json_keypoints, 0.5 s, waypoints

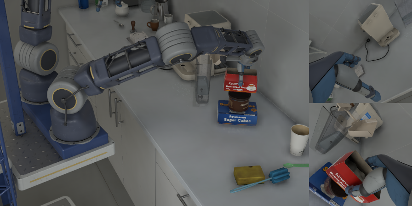R 818 -235 171, -1 0 -100, 67 74 0, 52, tips 13 7 104, 18 71 105, 3 72 105, -11 72 102. L 599 340 300, 0 0 -100, -100 0 0, 81, tips 13 10 103, 18 -89 104, 3 -89 105, -11 -90 102. Camera -298 -1358 1067, 46 70 -54, 83 -55 0
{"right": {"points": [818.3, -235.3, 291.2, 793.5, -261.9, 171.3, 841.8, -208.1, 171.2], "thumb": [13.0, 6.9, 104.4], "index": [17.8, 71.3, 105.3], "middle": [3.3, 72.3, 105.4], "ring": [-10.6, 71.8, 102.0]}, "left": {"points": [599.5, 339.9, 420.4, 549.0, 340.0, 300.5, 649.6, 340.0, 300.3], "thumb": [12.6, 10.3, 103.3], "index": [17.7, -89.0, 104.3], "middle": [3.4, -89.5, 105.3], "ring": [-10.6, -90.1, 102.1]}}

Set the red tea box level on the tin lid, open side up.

{"right": {"points": [815.0, -238.1, 272.1, 798.2, -258.4, 151.6, 836.4, -215.7, 152.7], "thumb": [12.9, 17.1, 103.7], "index": [17.7, 65.0, 105.2], "middle": [3.3, 70.4, 105.2], "ring": [-10.4, 69.8, 101.8]}, "left": {"points": [600.1, 339.6, 420.0, 549.7, 339.6, 300.1, 650.3, 339.6, 300.0]}}
